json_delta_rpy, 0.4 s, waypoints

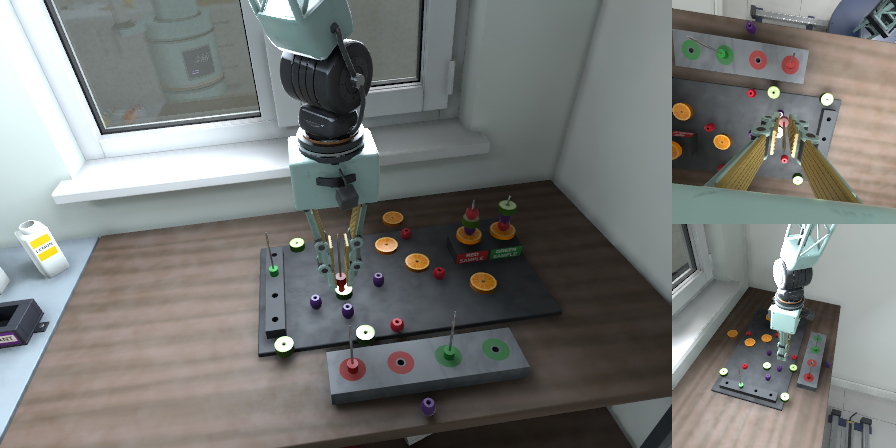R 693 -152 140, 1 2 -100, -53 85 1, 17. Base. Camera 218 -412 659, 69 38 -61, 43 -90 -7

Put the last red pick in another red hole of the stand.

{"arm": {"position": {"x": -48.0, "y": -108.4, "z": -35.9}, "rotation": {"roll": -0.9, "pitch": 0.3, "yaw": 0.0}, "grip": 0.07}}
